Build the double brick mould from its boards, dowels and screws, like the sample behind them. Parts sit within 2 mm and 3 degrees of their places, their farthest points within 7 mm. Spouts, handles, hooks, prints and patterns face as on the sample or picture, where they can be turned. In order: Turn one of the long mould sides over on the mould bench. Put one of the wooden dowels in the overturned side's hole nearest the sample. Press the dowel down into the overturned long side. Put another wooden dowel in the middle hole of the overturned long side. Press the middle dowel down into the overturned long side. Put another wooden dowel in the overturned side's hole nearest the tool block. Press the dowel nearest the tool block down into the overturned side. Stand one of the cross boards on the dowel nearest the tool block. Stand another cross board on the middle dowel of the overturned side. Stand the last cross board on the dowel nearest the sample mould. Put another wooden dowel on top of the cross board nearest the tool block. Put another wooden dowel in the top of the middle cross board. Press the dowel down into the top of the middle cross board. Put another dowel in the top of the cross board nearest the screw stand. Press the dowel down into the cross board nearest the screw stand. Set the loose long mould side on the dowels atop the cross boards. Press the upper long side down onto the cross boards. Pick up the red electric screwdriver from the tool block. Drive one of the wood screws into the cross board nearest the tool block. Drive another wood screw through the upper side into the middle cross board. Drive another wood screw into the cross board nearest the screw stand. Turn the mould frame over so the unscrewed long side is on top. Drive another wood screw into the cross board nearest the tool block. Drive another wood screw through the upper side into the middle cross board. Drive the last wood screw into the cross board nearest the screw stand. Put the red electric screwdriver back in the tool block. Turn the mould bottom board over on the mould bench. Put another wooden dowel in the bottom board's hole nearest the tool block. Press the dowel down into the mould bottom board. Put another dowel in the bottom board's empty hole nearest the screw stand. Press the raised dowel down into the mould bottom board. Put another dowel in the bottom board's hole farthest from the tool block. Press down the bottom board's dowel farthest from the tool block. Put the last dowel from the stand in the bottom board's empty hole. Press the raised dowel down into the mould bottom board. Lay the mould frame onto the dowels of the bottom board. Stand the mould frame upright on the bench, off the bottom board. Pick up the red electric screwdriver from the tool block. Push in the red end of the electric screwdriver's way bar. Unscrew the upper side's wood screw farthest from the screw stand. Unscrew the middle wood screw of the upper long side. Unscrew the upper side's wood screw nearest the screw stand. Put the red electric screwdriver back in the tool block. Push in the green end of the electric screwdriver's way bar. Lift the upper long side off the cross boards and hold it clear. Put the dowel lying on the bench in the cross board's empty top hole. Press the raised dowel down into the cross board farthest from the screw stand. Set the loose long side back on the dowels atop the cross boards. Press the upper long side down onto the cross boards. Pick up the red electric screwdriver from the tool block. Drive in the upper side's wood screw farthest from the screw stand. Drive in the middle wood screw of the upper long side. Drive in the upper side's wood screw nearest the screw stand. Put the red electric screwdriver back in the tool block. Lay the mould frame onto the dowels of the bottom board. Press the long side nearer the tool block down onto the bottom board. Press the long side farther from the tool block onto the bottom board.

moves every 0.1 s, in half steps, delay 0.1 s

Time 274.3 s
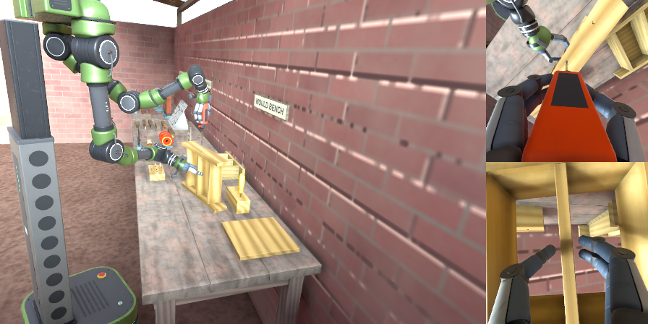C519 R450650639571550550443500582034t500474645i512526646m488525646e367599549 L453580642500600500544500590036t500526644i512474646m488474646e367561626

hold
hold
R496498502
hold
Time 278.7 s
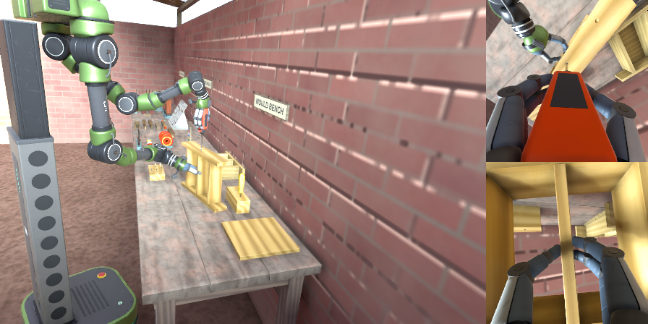C519 R450650640569550553439499579011t500485644i512514646m488514646e367599548 L453587642500600500543500590035t500526644i512473646m488474646e366563626

hold
L496524498
L496526498
hold
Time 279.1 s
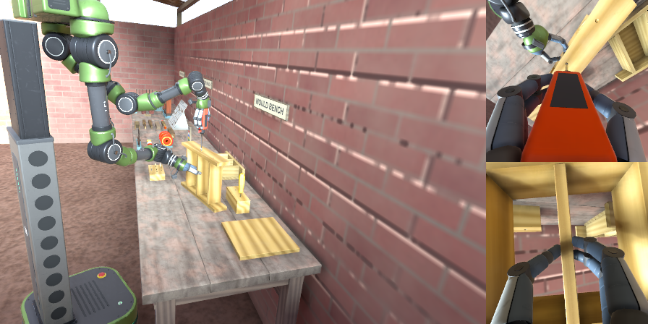C519 R450650640569550553439499579011t500485644i512514646m488514646e367599548 L453587642500600500543500590035t500526644i512473646m488474646e366563626

Rt500528485 L496526498
hold
L496526498
L496528498
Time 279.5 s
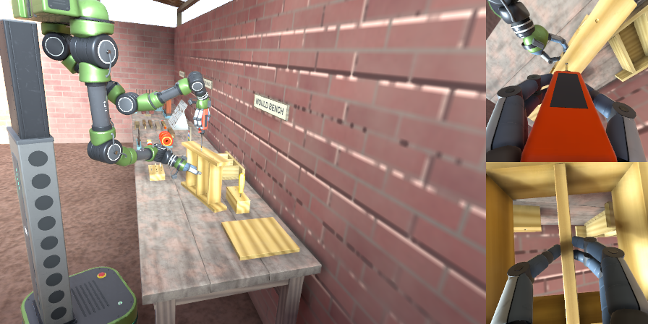C519 R450650640569550553439499579011t500485644i512514646m488514646e367599548 L453587642500600500543500590035t500526644i512473646m488474646e366563626

hold
L496528498
hold
R500500496498498500500 L496530498
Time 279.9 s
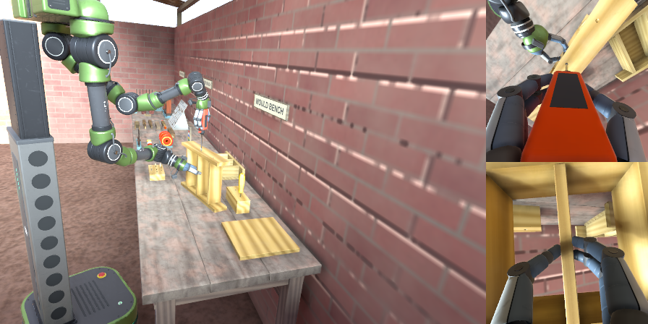C519 R450650640569550553439499579011t500485644i512514646m488514646e367599548 L453587642500600500543499590035t500526644i512473646m488474646e366563626

hold
L496530498
hold
L496530498
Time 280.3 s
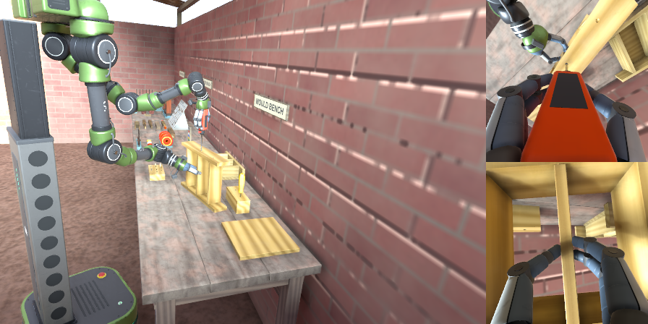C519 R450650640568550553438500579011t500485644i512514646m488513646e367599548 L453588642500600500543499590035t500526644i512473646m488474646e365563626

L496530498
L496532498
hold
L496532498
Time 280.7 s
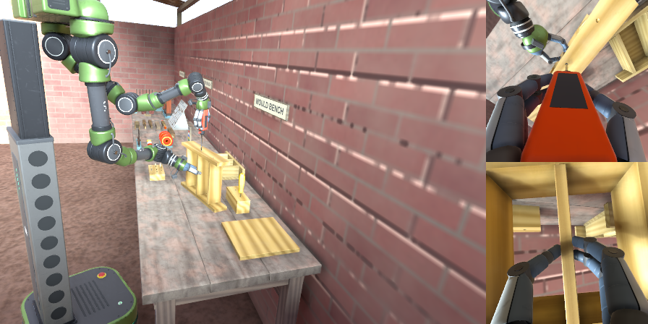C519 R450650640568550553439500579011t500485644i512514646m488513646e367599548 L453588642500600500543499590035t500526644i512473646m488474646e365563626

Rt500527486i500472485m500474486
L496532498
R502500494 L496532498
L496534498
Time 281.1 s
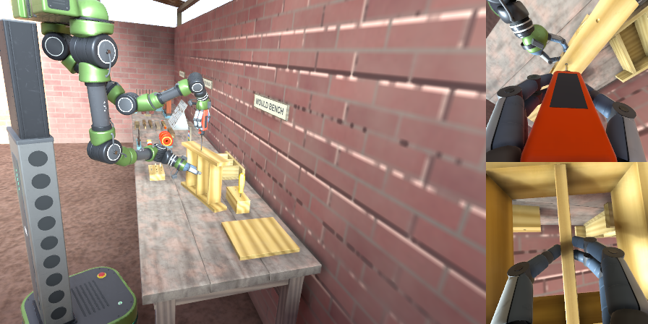C519 R450650640568550553439500579011t500485644i512514646m488513646e367599548 L453588642500600500543500590035t500526644i512473646m488474646e365564626

hold
L496534498
hold
L496534498
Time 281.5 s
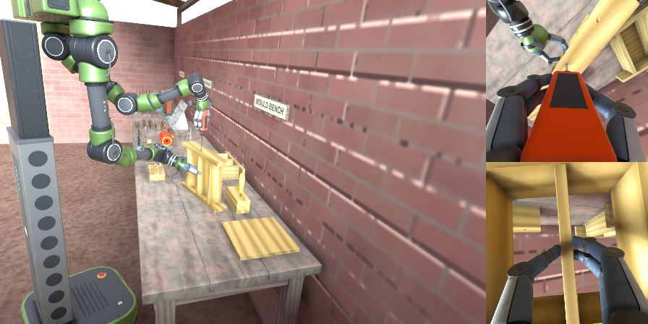C519 R450650639568550553438500579011t500485644i512514646m488513646e367599548 L453589642501600500543500590035t500526644i512473646m488474646e365564626

L496536498
hold
R502500496500498500500 L496536498
hold
